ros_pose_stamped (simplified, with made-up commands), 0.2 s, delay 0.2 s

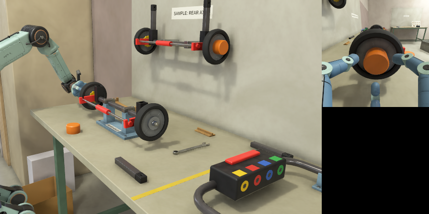R 476 -44 102, 3 -100 0, -86 -2 -51, 68, tips 0 -42 146, 37 21 146, -36 21 146. Base. Camera -91 -1442 422, 57 78 -25, 81 -59 2
pose: {position: {x: 0.4756, y: -0.0440, z: 0.1023}, orientation: {x: 0.360, y: -0.610, z: 0.617, w: 0.343}}
gripper: {position: 0.0679}
thumb: {thumb_x: 0.0000, thumb_y: -0.0417, thumb_z: 0.1464}
index: {index_x: 0.0366, index_y: 0.0213, index_z: 0.1460}
middle: {middle_x: -0.0363, middle_y: 0.0209, middle_z: 0.1461}
base: {forward: 0.0000, left: 0.0000, turn_left: 0.000}

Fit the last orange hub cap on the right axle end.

pose: {position: {x: 0.4615, y: -0.0260, z: 0.1587}, orientation: {x: 0.305, y: -0.705, z: 0.594, w: 0.238}}
gripper: {position: 0.0737}
thumb: {thumb_x: 0.0000, thumb_y: -0.0446, thumb_z: 0.1464}
index: {index_x: 0.0386, index_y: 0.0223, index_z: 0.1460}
middle: {middle_x: -0.0393, middle_y: 0.0229, middle_z: 0.1461}
base: {forward: 0.0000, left: -0.0001, turn_left: 0.000}
